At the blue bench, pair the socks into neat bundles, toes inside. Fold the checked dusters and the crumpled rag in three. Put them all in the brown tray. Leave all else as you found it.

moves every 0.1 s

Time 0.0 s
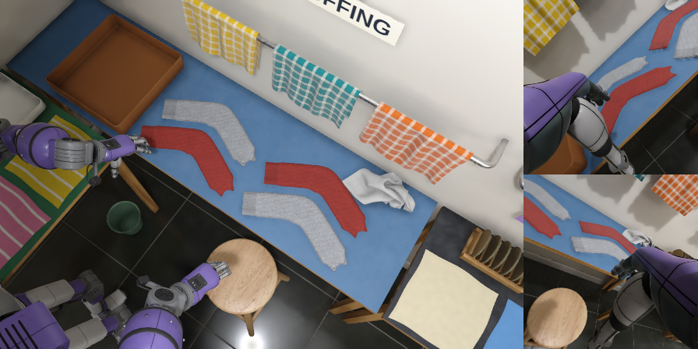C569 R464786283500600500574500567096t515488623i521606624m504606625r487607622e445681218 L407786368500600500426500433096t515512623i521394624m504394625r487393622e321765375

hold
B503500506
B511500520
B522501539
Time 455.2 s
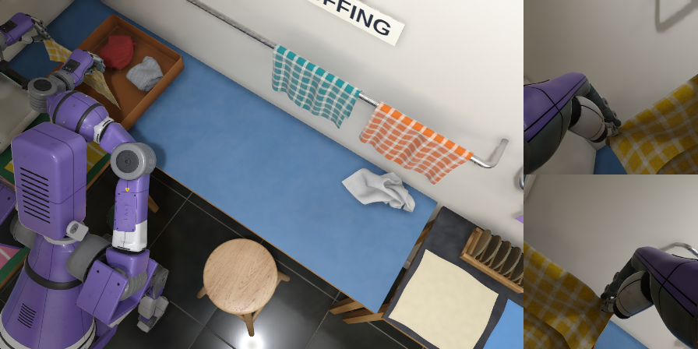C569 R375770437519588543536453581000t515539625i521550626m503548626r488547621e419752355 L334770465526588539449547428000t513459624i521451625m502450626r487453622e268781384

R493510491498501500500 L493510491498500501500
R494513492497501501500 L494513492498500501500
R497516496e501503501 L497517497498500501500
R502516501 L501517502
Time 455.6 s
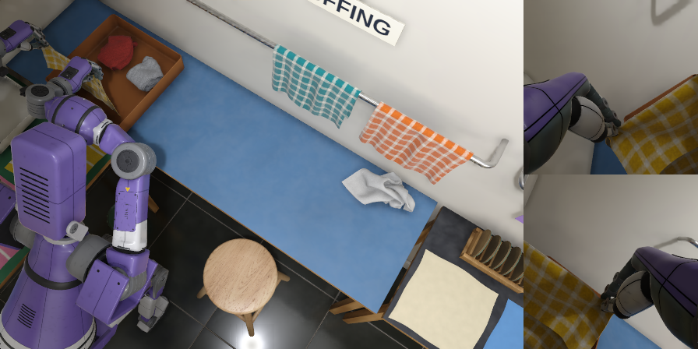C569 R373775434519590540538456581000t515539625i521550626m503548626r488547621e419754355 L332775463525590537449544426000t513459624i521451625m502450626r487453622e265782380

R505514507499500500500 L505514507499500501500
R508512512498500500500 L508511512
R510510515 L510510515499500501500
R511509516499500501500 L510510516
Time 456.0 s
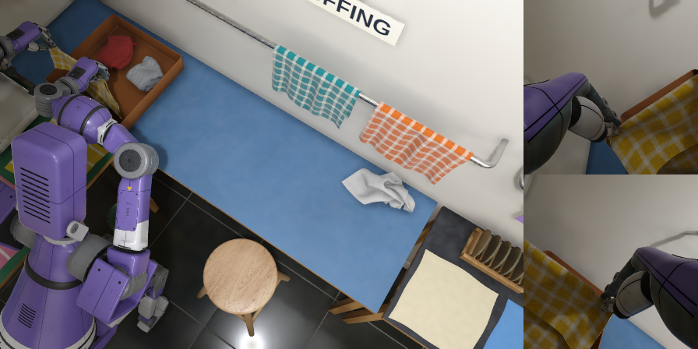C569 R376780438519590538538457582000t515539625i521550626m503548626r488547621e420757356 L335780467524590536448543426000t513459624i521451625m502450626r487453622e267783383

R510510514 L510511514499499500500
R509511513 L510511513
R509513512500499500500 L508512512
R509513512 L508513512500500501500e506499507
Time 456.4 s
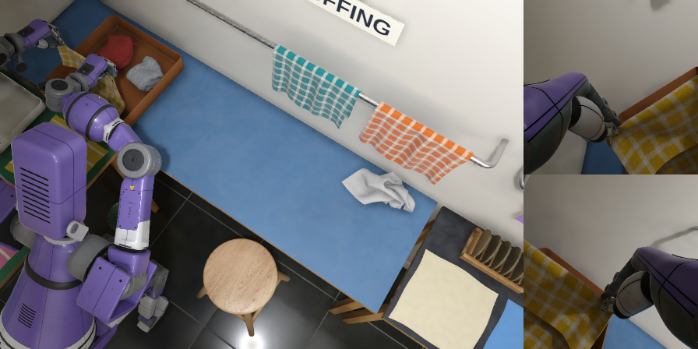C569 R380785444518591538538458583000t515539625i521550626m503548626r488547621e421760358 L339785472524591535449542425000t513459624i521451625m502450626r487453622e271784387

R508514512499500500500 L508513512
R507514512 L508513512
R507515512 L507515512499500500500
R508513512500500501500 L508515512
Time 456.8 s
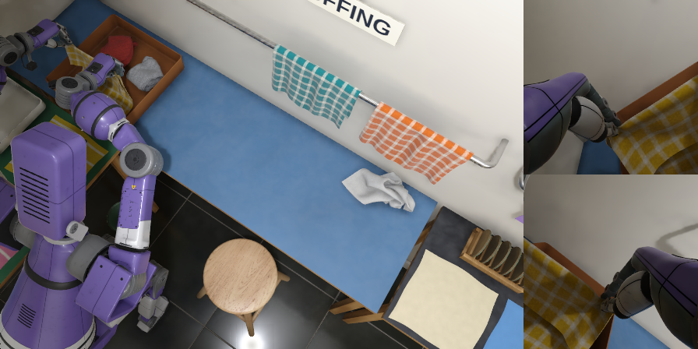C569 R383791449518591537538459583000t515539625i521550626m503548626r488547621e421764359 L342790477523591534449541425000t513459624i521451625m502450626r487453622e274784390

R508513511 L508514511
R508514511499500500500 L508513511500500501500
R508514511499500500500e499506501 L508514511499500501500
R508514511499500501500 L508514512
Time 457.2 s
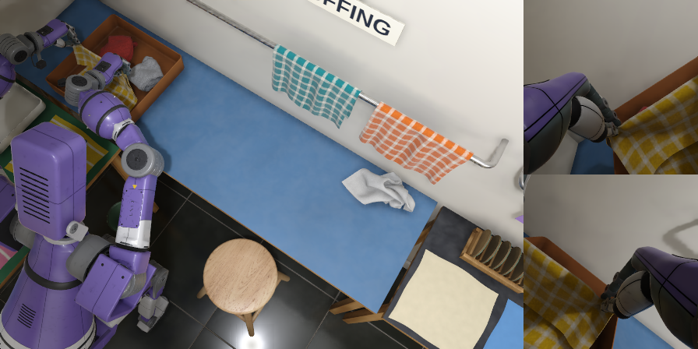C569 R386796453517592536538460584000t515539625i521550626m503548626r488547621e421768360 L345795481522592533448540424000t513459624i521451625m502450626r487453622e278786393

R508513511 L507514511499500501500
R507514511499500500500 L507513511
R507513510499500500500 L507513510
R506511509 L506512509
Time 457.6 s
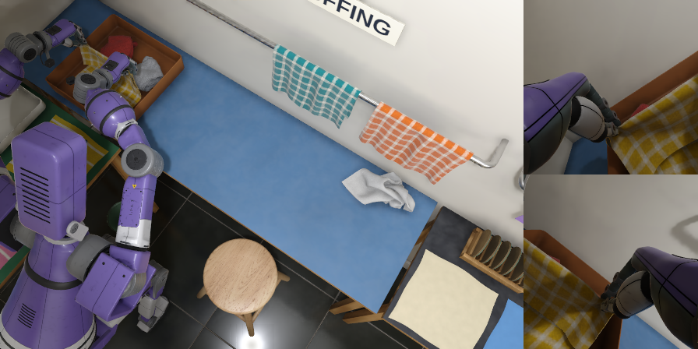C569 R389801457517592534538462584000t515539625i521550626m503548626r488547621e420771361 L348801486521592532448538424000t513459624i521451625m502450626r487453622e281787396

R506510508 L505510508499500500500
R504507506 L504507506
R502504503
hold
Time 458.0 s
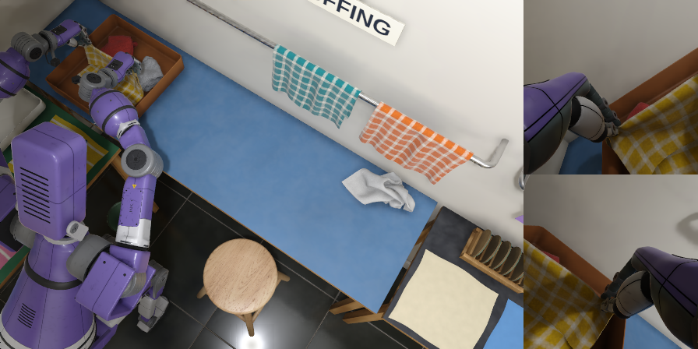C569 R391805460516593534539462584000t515539625i521550626m503548626r488547621e419774361 L350805489521593531448537424000t513459624i521451625m502450627r487453622e284788398

hold
hold
hold
hold
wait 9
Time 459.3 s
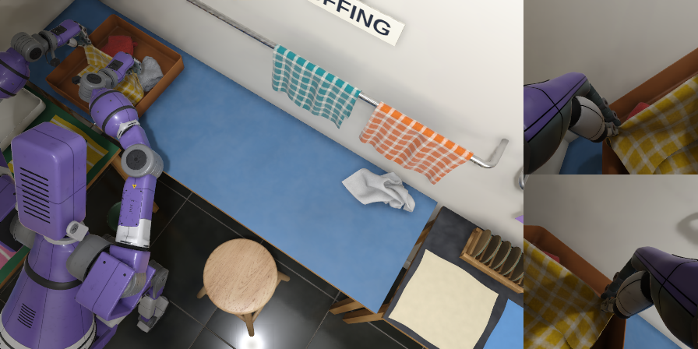C569 R391805460516592534539462584000t515539625i521550626m503548626r488547621e419774361 L350805489521593531448538424000t513459624i521451625m502450627r487453622e284788398

R499500499499500501500 L500500500500500501500
R498501497 L498501497499500501500
R496503494498499501500 L497503494498500501500
R495505491496499502500 L494505491497500502500
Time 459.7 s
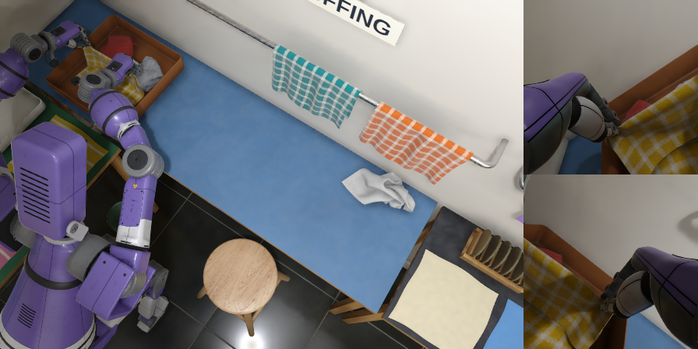C569 R390806459515593533538464585000t515539625i521550626m503548626r488547621e420774361 L349806487520593529447536423000t513459624i521451625m502450627r487453622e283788397

R493506489495500502500 L493506489497500503500
R492507488495500502500 L492507488496500503500
R491508488495500502500 L492508488496500503500
R493509489495501503500 L493509489496500503500e493496495
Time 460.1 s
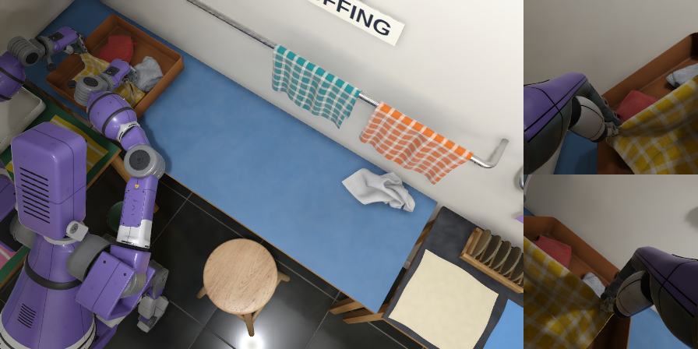C569 R387809454512596526540471587000t515539625i521550626m503548626r488547621e421774361 L346809482516596525446529421000t513459624i521451625m502450627r487453622e280788395

R493509489495501503500e499499501 L493510490495500503500
R493510489495501502500 L493510490495500503500
R493510490495501502500 L493511490496500503500
R493511490495501502500 L493511490496500503500
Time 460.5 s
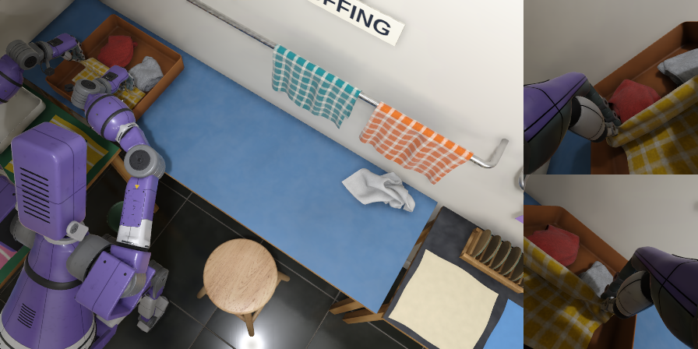C569 R384813449509598520542478588000t515539624i521550626m503548626r488547621e421775361 L343813478512597519445523420000t513458624i521451625m502450627r487453622e278787393

R493511491495502502500 L493511490495500503500
R493511491495502502500 L494510490495500503500
R493512490495501503500 L493511490496500503500
R494511490496501503500 L494511491496500503500
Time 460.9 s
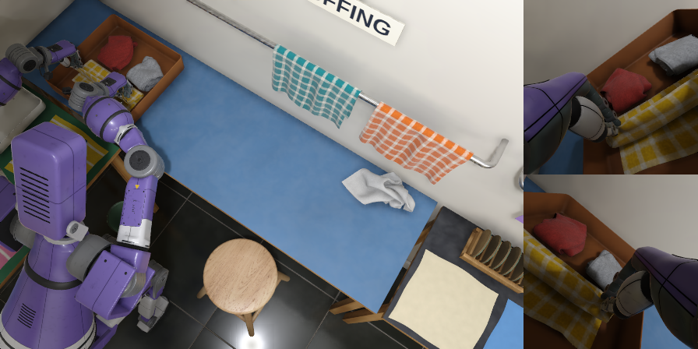C569 R381818445506599512544486589000t515539624i521550626m503548626r488547621e420777362 L340818473508599513444515418000t513458624i521451625m502450627r487453622e276787391

R494511491496502502500 L494512491496500503500
R494512491495502502500 L494512491495500503500
R493513491495501502500 L493513491495500503500
R494512491495501502500 L494512491496500503500
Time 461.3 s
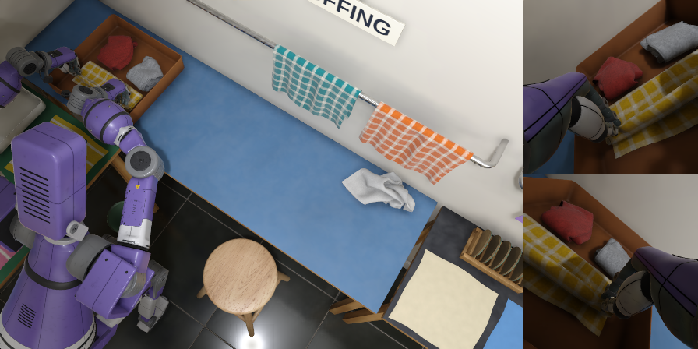C569 R378823441503600506547493588000t515539624i521550626m503548626r488547621e419779362 L337823469504600506444507418000t513458624i521451625m502450627r487453622e274788390

R494511491496502502500 L494512491496500503500
R494511492496502502500 L494511492496500502500
R495510493496501502500e499502500 L495510493497500502500
R496508494 L496508494497500502500
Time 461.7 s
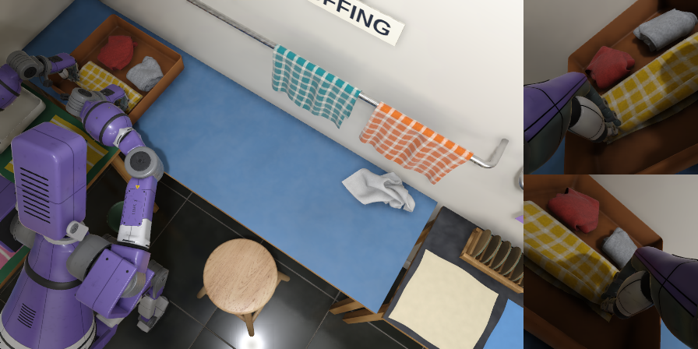C569 R376827437500600501549499587000t515539624i521550626m503548626r488547621e418781362 L334828466500600502444501417000t513458624i521451625m502450627r487453622e273788389

R497506495498500501500 L497506495
hold
hold
L500500500
R500500500
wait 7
R500501499500501500500 L499501499
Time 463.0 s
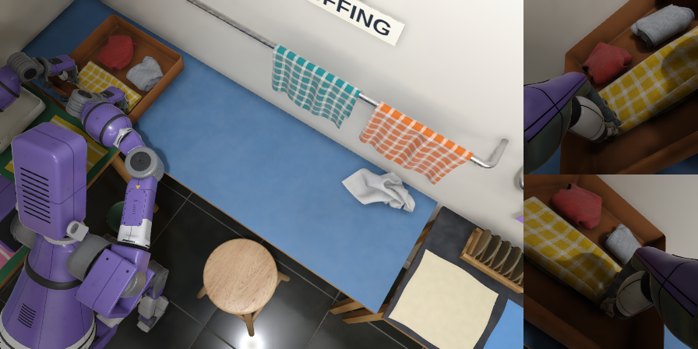C569 R375829436500600499549501587000t515539624i521550626m503548626r488547621e419782362 L334829465500600500444500417000t513458624i521451625m502450627r487453622e272788388

R499502498 L499502498
R498503498 L498503498
R498503498501500500500 L499503498
R499504498 L499503497499501500500
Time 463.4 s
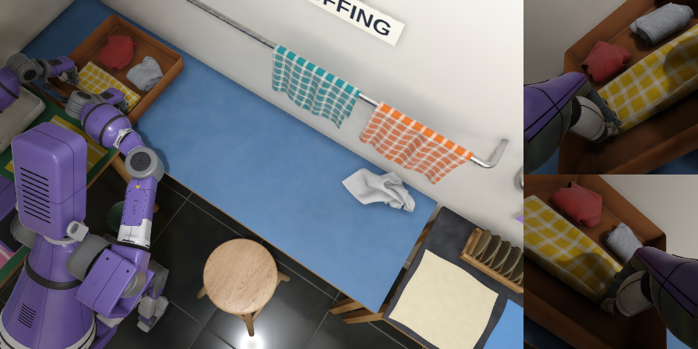C569 R374830436500600500549500587000t515539624i521550626m503548626r488547621e419782362 L333830464500600500444500417000t513458624i521451625m502450627r487453622e271789388

R499503498 L499503497
hold
hold
R500501500 L499501500
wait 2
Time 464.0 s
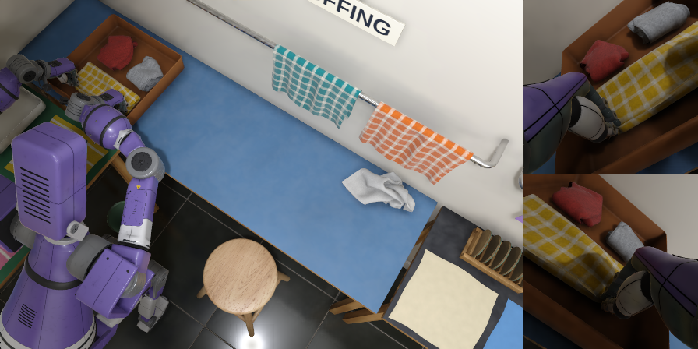C569 R374830435500600500549500587000t515539624i521550626m503548626r488547621e419783362 L333830463500600500443499418000t513458624i521451625m502450627r487453622e271789387

hold
R501501500t505536481i497477488m502489493r500501500 L500500501t507465481i497521489m503513492r500499500
R501500501t503522489i498488494m501498496r499507501 L501500502t505479490i499509495m502504496r499492501
R502500502t501499498i500507500m501513499r499518502 Lt503503498i500491500m501490498r500487501
Rt500486500i500517500m500518500r499520500 L501500502t502517501i499482501m501481500r500477502
R501500501t501483501i501518500m501516500r501515500 L501500502t502521501i499482501m501484499r500483500
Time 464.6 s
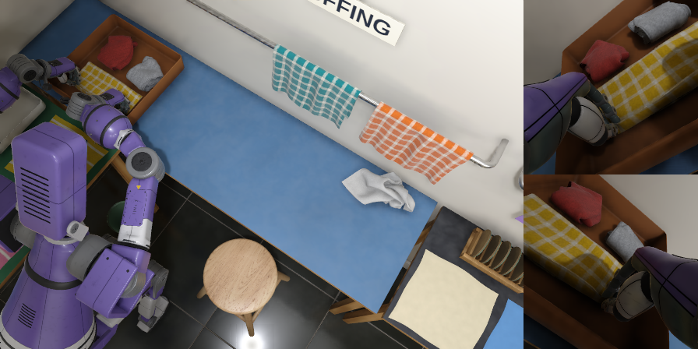C569 R375830435500600500549500587005t515538623i521557626m504559625r487562623e419783362 L333830464500600499443499418004t514461623i522443625m503441625r487440623e272789388

R501500502i500515499m500512500r501508499 L502499502501499500500i499485500m501488500r501490499
R501500502t500494501i500505500m500505500 Lt500506500i500495499m501497499
R501500501 L501500501
R501499501500500499500t500501500 L501500501m500501500
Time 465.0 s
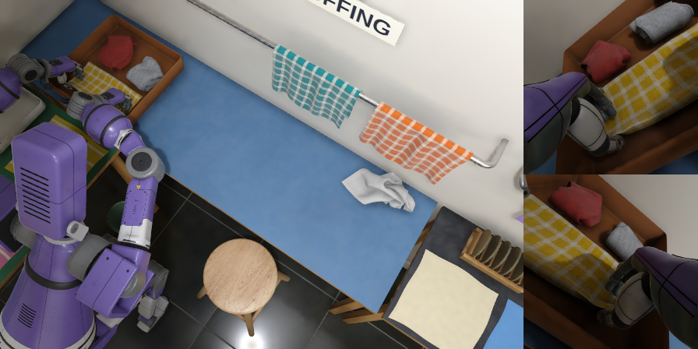C569 R375830436500600500549500587032t515523625i521570626m504570625r488570622e419783362 L334830464500600500444500417031t515477624i521430625m504430625r488430622e272789388

R501499502i500499500 L501500502
R501500502 L501499502
L501499502
R501500501
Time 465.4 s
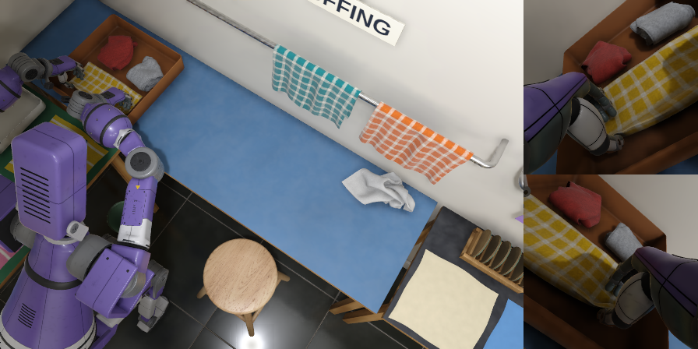C569 R375830437500600500549500587030t515524624i521570626m504570625r488570622e418783362 L334830465500600500444500417031t515476624i521430625m504431625r488430622e273789389

hold
hold
hold
R500495500 L500495500500500499500
R500488500 L500489500
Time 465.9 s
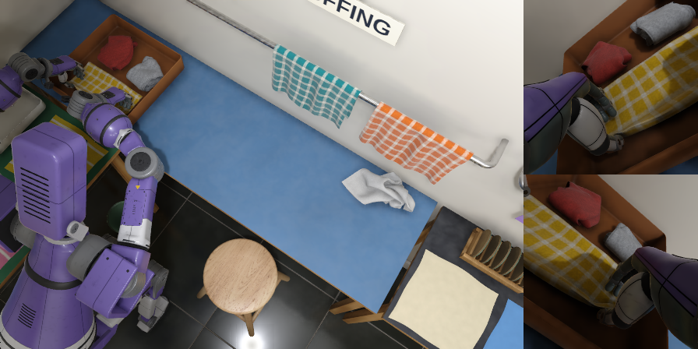C569 R376830437500600500549500587030t515524624i521570626m504570625r488570622e418782362 L334829465500600500444500417031t515476624i521430625m504431625r488430622e273789389

R500481500 L501482500501500499500
R501478501501500499500 L502479501501500499500
R502477503502500499500 L503477503502500498500
R504477505503500499500e500484498 L503477505502500498500
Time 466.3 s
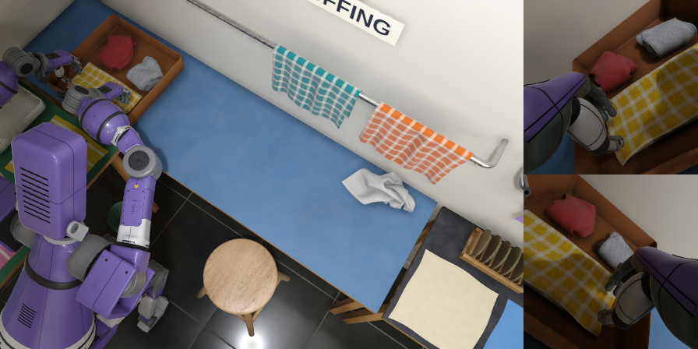C569 R376821437501600502549498587030t515524624i521570626m504570625r488570622e418778362 L335821466502600502444503417031t515476624i521430625m504431625r488430622e273788389

R506477506503500499500e499485499 L505477506503501498500
R507477507503500498500 L507477507
R507478508503500498500 L508478508503500498500
R508479507503500498500 L508479507503500498500
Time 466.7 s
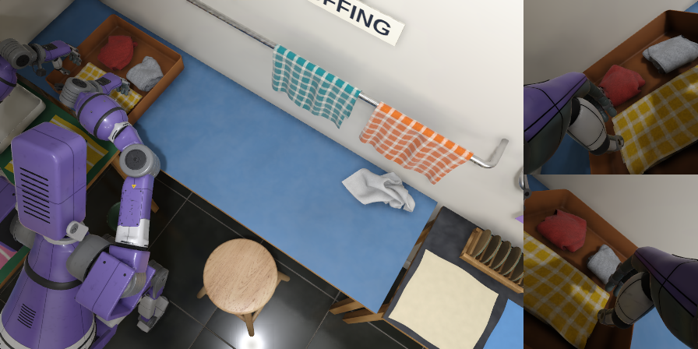C569 R379812440504600506549493587030t515524624i521570626m504570625r488570622e417773361 L337812469505600505443507418031t515476624i521430625m504431625r488430622e276786391

R508480507504500498500 L508480507504500498500
R508482506504500498500 L507483506504500498500
R506487505503500499500 L506486506503500498500e503495502
R505490504502500499500 L505490504502500498500
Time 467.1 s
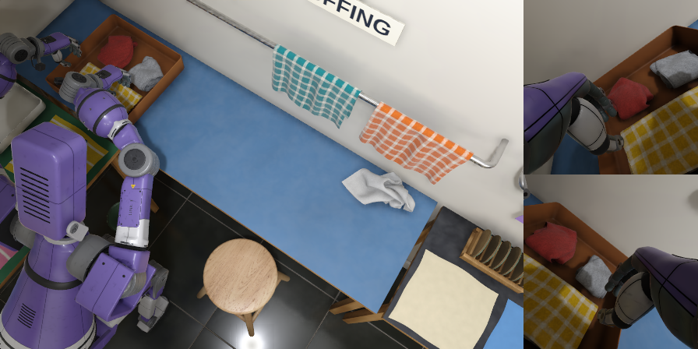C569 R382805443506599510549488586030t515524624i521570626m504570625r488570622e418770361 L340805471507599510443512418031t515476624i521430625m504431625r488430622e278785393

R503494503 L503494502
hold
R499500500
hold
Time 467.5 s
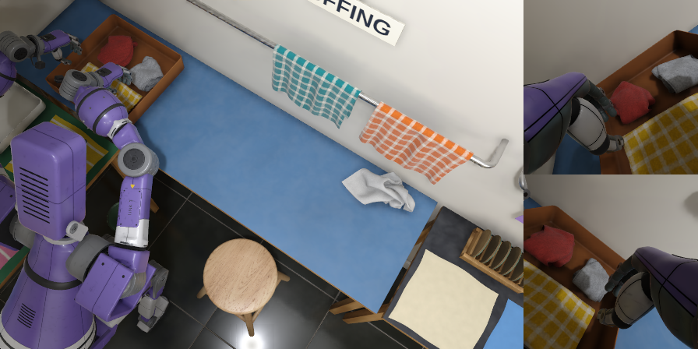C569 R382803444506599511549487586030t515524624i521570626m504570625r488570622e418769361 L341803472509599511444514419031t515476624i521430625m504431625r488430622e278784394

R501500499t500497500i500502500m500502500r500503500 L501499500t500503500i500497500m500496500r500496500
R509498497502501499500t500491500i500508500m500508500r500508500 L506498498501499499500t500509500i500491500m500490500r500491500
R518495493504501498500t500486500i500513500m500513500r500513500 L512495495503499498500t500514500i500486500m500486500r500488500
R529492489505502497500t500483500i500517500m500517500r500514500e533494493 L520493492505499498500t500517500i500483500m500483500r500486500
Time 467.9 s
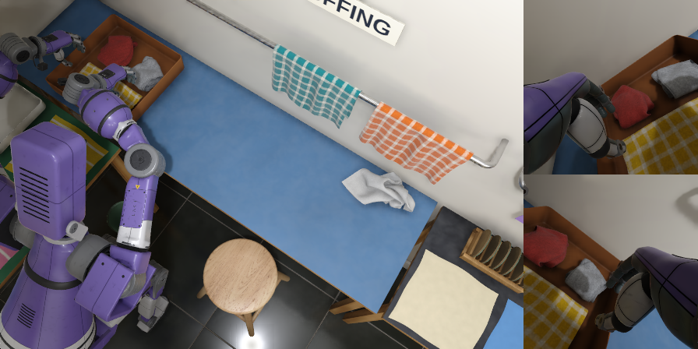C569 R387802442508598515549483585050t515514624i521579626m504580625r488580622e422769360 L345802471510598514445517419052t515486624i521420625m504419625r488420622e278784394

R536491486506502496500t500482500i500518500m500518500r500517500e539490489 L524492490505499497500t500518500i500482500m500483500r500483500
R540490484506502496500t500482500i500518500m500518500r500518500 L527491489505500496500t500518500i500486500m500483500r500483499
R540489483507502496500 L527490489506500496500i500490500r500487499
R538491483506502496500 L526492489506499497500i500494500
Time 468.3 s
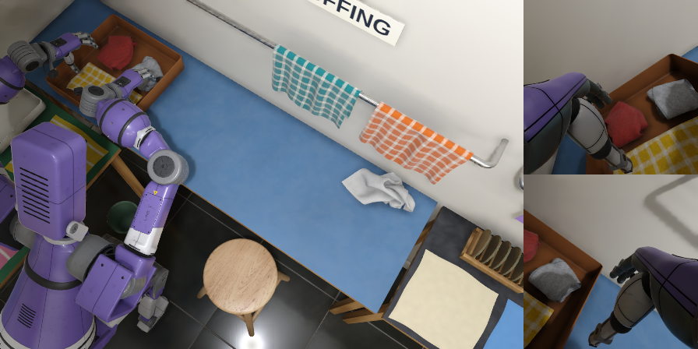C569 R402798436514596523550473582089t515495625i521599626m504598626r487599622e439765354 L354798467514597521446525420089t515506624i521403625m504401625r488402622e279784394

R538491484506502495500 L526492489506499497500
R540491483507502495500r500501500e534495480 L526492488506499496500
R539491482507502496500e533493477 L526491488505499496500
R539491482506502496500 L525491488505499496500e507497505
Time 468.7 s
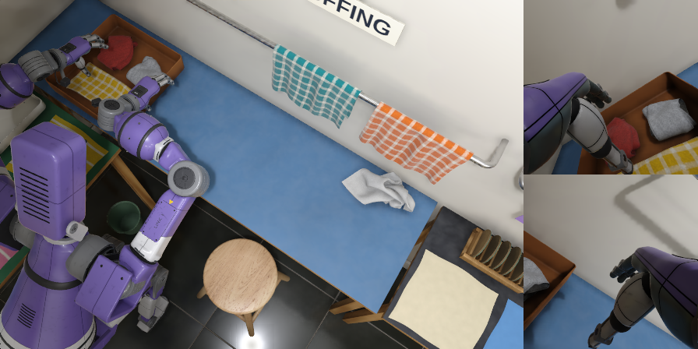C569 R420793429522592534550460577092t515494624i521600626m504600625r487601622e454764346 L366794462519593530449536421093t515507624i521399625m504400625r488400621e281784396

R538491483506502496500 L525492488506499496500
R539491482506503495500 L524491488506499496500
R538492481506503495500 L525493487506500497500
R537492481506503496500 L524492488506500497500
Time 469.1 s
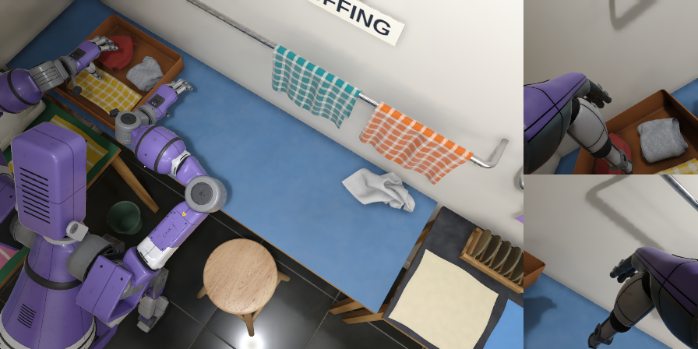C569 R434790422528587540550451572092t515494624i521600626m504600625r487601622e466764335 L375791458523590537452544424093t515507624i521400625m504400625r488399621e285784398

R538492480506503496500e524501471 L524492488507500496500
R539492480505503495500e523500469 L524492487507499496500
R537492480505502495500e521500468 L524492487506499496500
R538492479505502495500 L524492487506499496500
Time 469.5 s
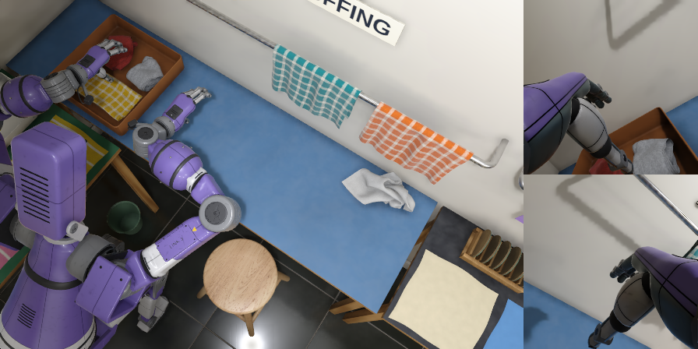C569 R452786413536581547549441565092t515494624i521600626m504600625r487601622e475764323 L387787452528584546456554428093t515507624i521400625m504400625r488399621e290785401

R537493479506503496500 L523493487507500496500
R537494480506503496500 L523493487507500496500
R538493479505503496500e515505464 L523493487506499496500
R537493479505503495500 L523493487506499496500e519499508
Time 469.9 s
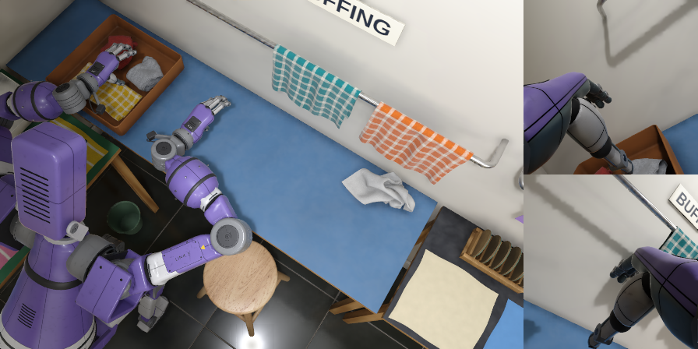C569 R467783405543575551547433558092t515494624i521600626m504600625r487601622e483767308 L396784447532578554460563433093t515507624i521400625m504400625r488399621e297786405

R538492478506503495500 L524493486507500496500
R537493479506503495500 L523492486507500496500
R537494480505503496500 L523493487506499496500
R537493480505502496500 L523493488506499496500
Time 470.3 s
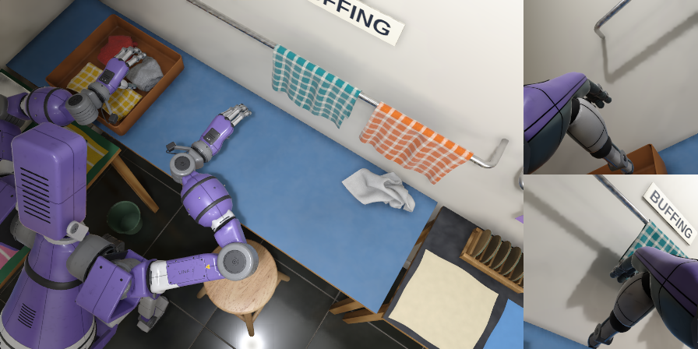C569 R483779396549567555545426550092t515494624i521600626m504600625r487601622e487771294 L406780442536570561465571439093t515507624i521400625m504400625r488399621e306786408

R538493480506502495500e504509464 L522494487507499497500
R539493479506502495500 L523494486507500497500
R537493480506502495500 L522493487506500496500e523500504
R538494479506502495500 L522494488506500496500e524499503
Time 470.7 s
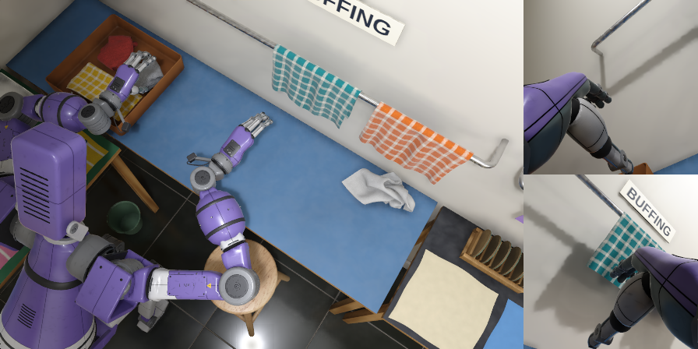C569 R499776388556559559540419543092t515494624i521600626m504600625r487601622e488776279 L415777437540562568469578446093t515507624i521400625m504400625r488399621e316787410

R538494480506502494500 L522493487506499497500e525499503
R538493480506502494500 L523493487506499497500e527500502
R538494480506502494500 L522493487506500496500e525500501
R538493480506502494500 L522493487507500496500
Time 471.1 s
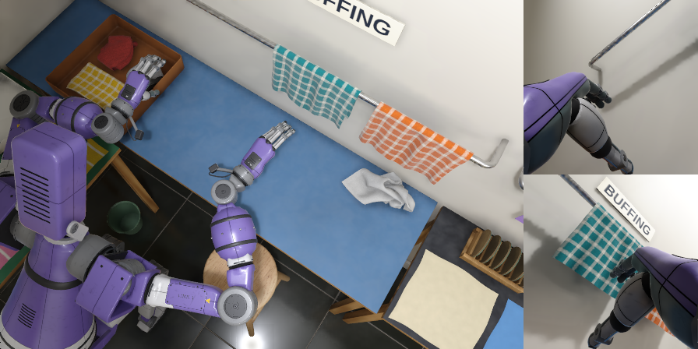C569 R513773380561550562535413536092t515494624i521600626m504600625r487601622e487780267 L424774432542555572473584452093t515507624i521400625m504400625r488399621e327786410

R537494481505502495500 L521494487506499497500
R536494482505502495500 L520494488506499497500
R531495484505501496500 L517495490505500497500
R525496486504501496500 L514496492504500498500
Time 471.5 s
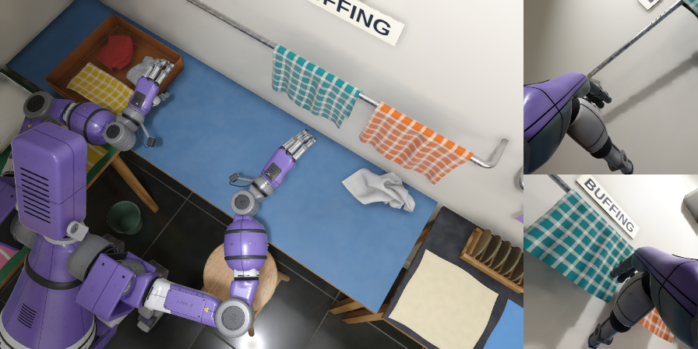C569 R528771373566541563530409529092t515494624i521600626m504600625r487601622e485783261 L432772428543547577477588459093t515507624i521400625m504400625r488399621e337787410

R519497490503501497500 L511497494503500498500
R511498494 L506498496502500499500
hold
R500499500501500500500
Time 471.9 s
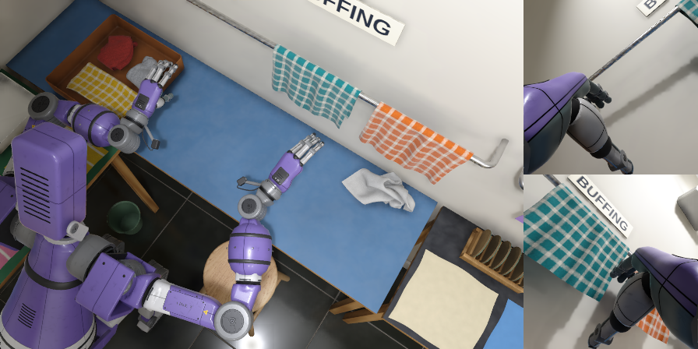C569 R533770370567538564527407526092t515494624i521600626m504600625r487601622e484784259 L434771426544544578479590462093t515507624i521400625m504400625r488399621e340787409

hold
hold
R501500501501500498500
R502499502503500496500
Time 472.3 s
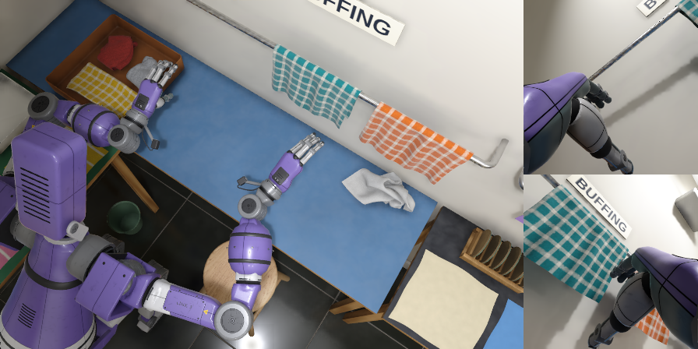C569 R533769370568535564526406524092t515494624i521600626m504600625r487601622e485784259 L434771426544544578478590462093t515507624i521400625m504400625r488399621e340787409

R504499504506500494500
R505498505507499493500
R506498506507499493500
R507497506508499492500
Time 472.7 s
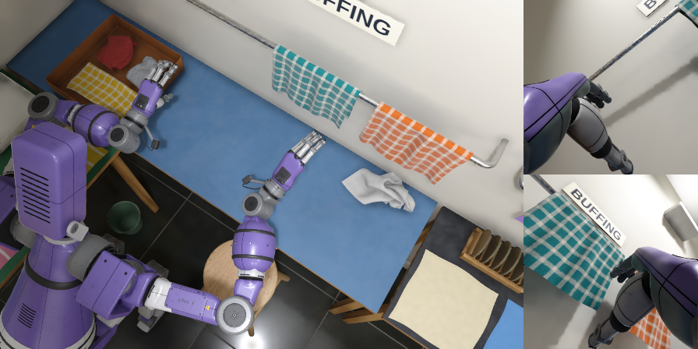C569 R535768373570522568516403515092t515494624i521600626m504600625r487601622e485785261 L434771426544544578478590462093t515507624i521400625m504400625r488399621e340787409

R507497507508499492500
R508497508507499492500e504499514
R509497508508500492500e504498517
R509497509508500492500
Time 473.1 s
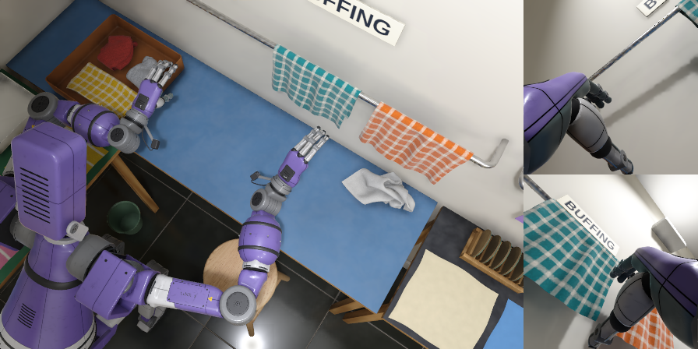C569 R538766375571508570506400506092t515494624i521600626m504600625r487601622e487785267 L434771426544544578478590462093t515507624i521400625m504400625r488399621e340787409

R510498509507499493500
R511498509507499493500
R511497510508499492500
R511498511508500492500
